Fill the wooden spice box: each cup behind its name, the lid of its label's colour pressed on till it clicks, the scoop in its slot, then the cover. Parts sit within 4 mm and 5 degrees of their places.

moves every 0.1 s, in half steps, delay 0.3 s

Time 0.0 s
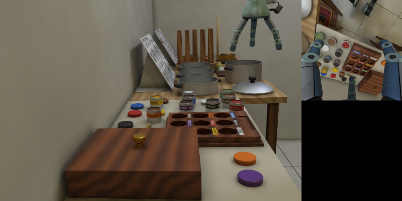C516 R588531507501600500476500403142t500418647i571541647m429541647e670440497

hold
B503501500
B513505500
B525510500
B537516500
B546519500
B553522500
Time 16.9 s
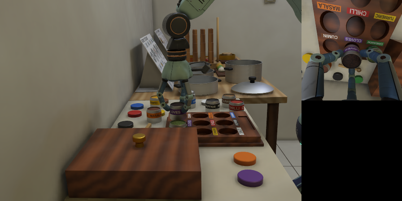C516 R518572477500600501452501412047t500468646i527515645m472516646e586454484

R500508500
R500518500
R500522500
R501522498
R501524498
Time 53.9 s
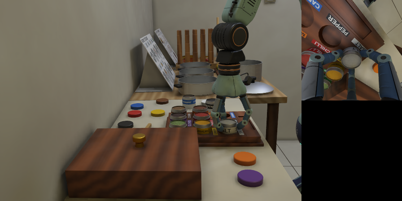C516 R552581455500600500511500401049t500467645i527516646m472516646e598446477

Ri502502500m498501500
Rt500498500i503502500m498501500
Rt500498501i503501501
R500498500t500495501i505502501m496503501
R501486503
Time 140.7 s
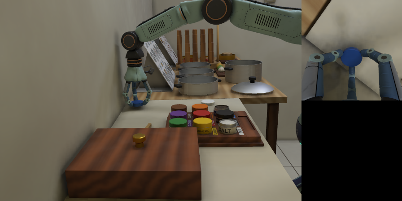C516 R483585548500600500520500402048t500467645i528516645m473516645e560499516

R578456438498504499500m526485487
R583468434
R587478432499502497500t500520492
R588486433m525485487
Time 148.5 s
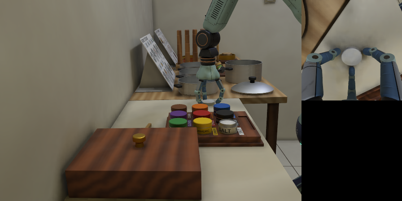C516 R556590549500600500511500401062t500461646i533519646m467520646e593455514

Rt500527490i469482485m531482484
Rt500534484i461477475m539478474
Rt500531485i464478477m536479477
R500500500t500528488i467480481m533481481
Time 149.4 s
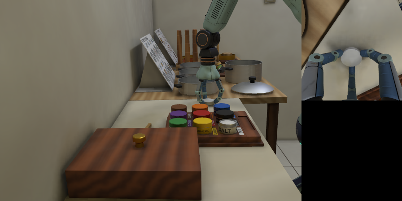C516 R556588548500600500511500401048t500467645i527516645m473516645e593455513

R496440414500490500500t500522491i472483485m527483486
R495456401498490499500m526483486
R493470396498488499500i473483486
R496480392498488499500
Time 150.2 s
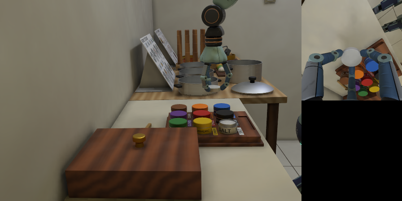C516 R555567517500600501522501403048t500467645i528516645m473516645e611441493

R495500390497488501500
R494502387496488500500
R493504389496488500500
R492506390498488499500
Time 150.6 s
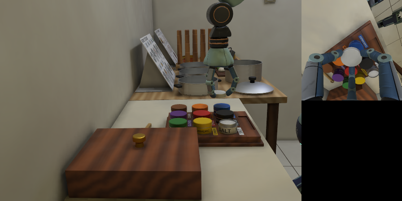C516 R554566493500600501531501405048t500467645i528516645m473516645e614440488

R493508396498490499500
R497514412497492501500
R498516437497494501500
R497516465497496501500
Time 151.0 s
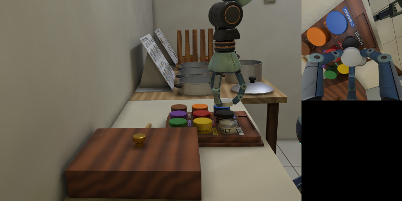C516 R552567466500600501540501409048t500467645i528516645m473516645e611440484

R499514487
hold
R500504500
hold
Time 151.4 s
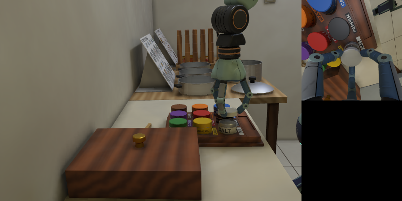C516 R552570454500600501544501410048t500467645i528516645m473516645e606442479

hold
R502512501t500527489i468480481m531481482
R503522502t500531486i464477476m535478477
R502524501t500531485i463477475m536478476
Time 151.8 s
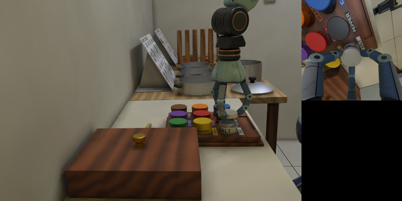C516 R552571454500600500544500410048t500467645i528516645m473516645e605443479

R500524500
R501522498
R500522500
R500522500
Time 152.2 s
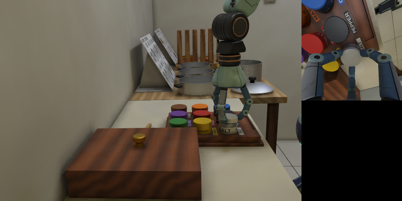C516 R552574454500600500544500410048t500467645i528516645m474516645e603444478

R500526500
R500526500i462478476m536478476
R502518501
R502506501
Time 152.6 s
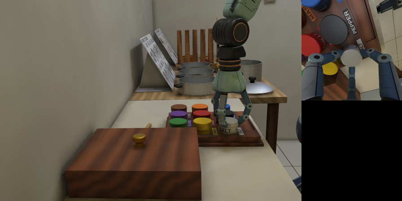C516 R552578454499600500544500410048t500467645i528516645m474515644e600445477

R502494501
R502486501
R500480500
R500484500
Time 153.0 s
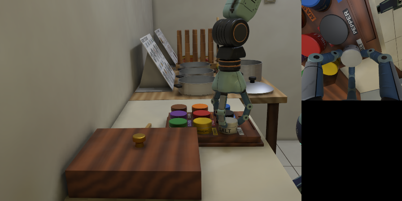C516 R552578454499600500544500410048t500467645i527517645m474515644e600445477

R500492500
hold
R500498500
hold
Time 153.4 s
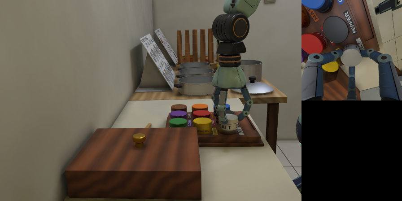C516 R553575454500600500544500410048t500467645i527516645m474516644e602444478

hold
R500508500t500531486i463478476m535479477
R500518500t500523491i471483485m527483485
R500516500t500508498i489494497m510494497
Rt500499500i501500500m499500500
R500502500t500497500i502501500m498501500
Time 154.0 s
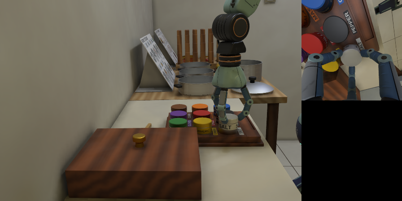C516 R553575454500600500544500410048t500467645i527516645m474516644e602444478

Ri502501500
Rt500499500
hold
hold
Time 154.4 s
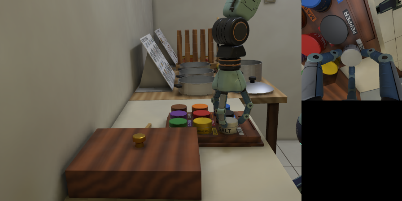C516 R553577454500600500544500410052t500465645i529517646m472516645e600445477

R499488502500502500500
R495474504500508500500
R488470504500518500500t500502500
R482476505500528500500t500503502i497498501m503498502
R478482508500532500500t500509502i492495501m506496502
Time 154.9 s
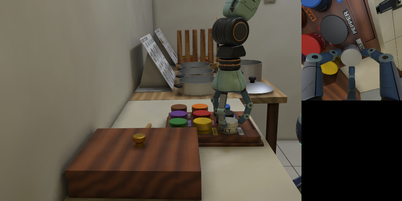C516 R552577454500600500543500410055t500463645i530518646m471517645e601445478

R477486509500536500500t500510501m502498501
R476490511500538500500t500505500i496497500m504497500
R476492511500538500500t500503499i496498499m505497499
R476496508498536499500t500508497i490494496m513493496
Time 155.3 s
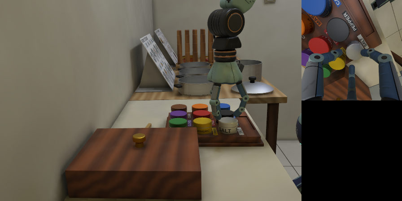C516 R550572455500600500529500404051t500465646i529517646m473516646e603444479

R476498508500536500500t500503499i497498499m503498499
R477498509501538498500t500499501i502501501m497502501
R477498509500536500500i505503502
R477500509500536500500
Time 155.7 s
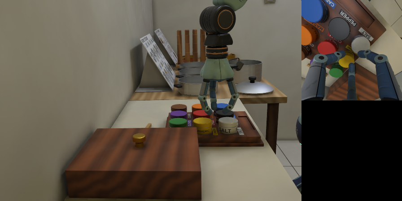C516 R544569458500600500498500400031t500475646i520512645m481511646e602444479

R477500509500538500500
R477500509500538500500
R475500510500538500500
R476500508500536500500
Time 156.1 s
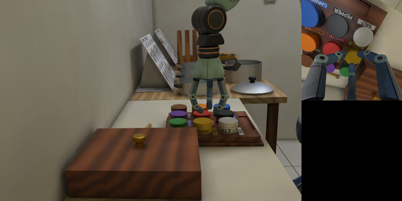C516 R539569460500600500470500405035t500475647i522513646m478513646e599446480

R476500508500536500500
R477500509500536500500
R476500511500538500500
R477500509502536501500
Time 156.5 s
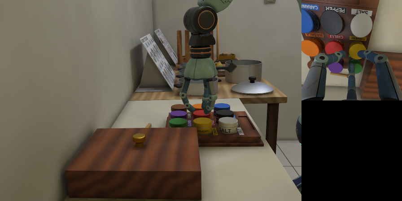C516 R533569462501600500444500417035t500475647i522513646m478513646e596448480

R477500509502536501500
R477500509499538502500
R476500508499538502500
R476500508500536500500
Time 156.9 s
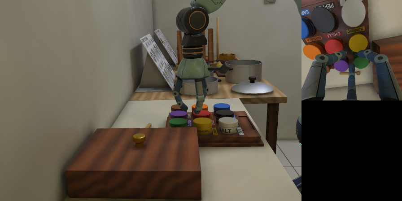C516 R528569464501600500423501436035t500475647i522513646m478513646e593449480

R477500509500536500500
R477500509500538500500
R477502509500538500500
R475502510500536500500
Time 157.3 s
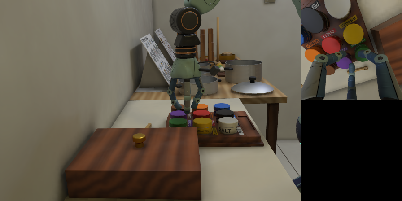C516 R523569466500600500408500460035t500475647i522513646m478513646e590451480

R477500509500536500500
R477500509500538500500
R476500508500536500500
R476502508500536500500
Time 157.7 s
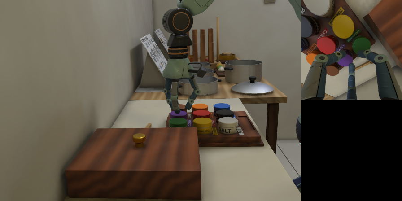C516 R518569468500600500401500488035t500475647i522513646m478513646e586454480

R477504509500538500500
R476502511499538502500
R476502511501536503500
R476504508502536501500
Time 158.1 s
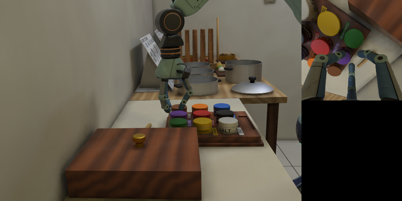C516 R514569469501600500401501512035t500475647i522513646m478513646e583456481

R477504506500538500500
R477504509500538500500
R477504509500536500500
R477506509500536500500
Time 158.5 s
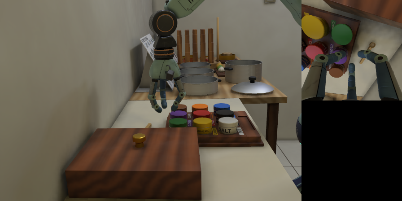C516 R509570472500600500408500540035t500475647i522513646m478513646e580459481

R476508511500536500500
R475508510500538500500
R476508508500538500500
R477510506499536502500
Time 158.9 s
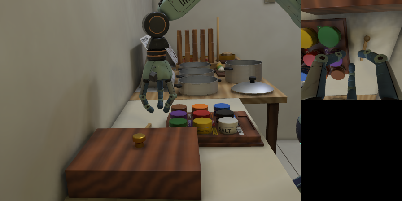C516 R503571473500600500423500564035t500475647i522513646m478513646e576462482

R477512509499536502500
R477516509500536500500
R480518509500534500500
R487514506502522501500
